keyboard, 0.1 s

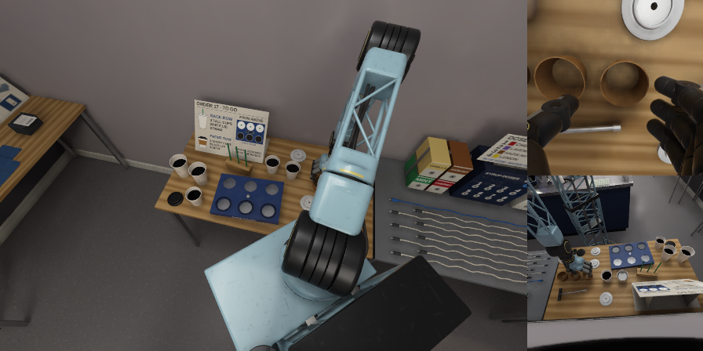R 321 1072 675, -1 100 1, -97 -1 25, 88, tips 0 -57 176, 30 55 178, 0 55 178, -30 55 178. Base. Camera 1176, 0 84 54, 100 0 0

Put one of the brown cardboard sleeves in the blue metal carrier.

> d4 s1 e4
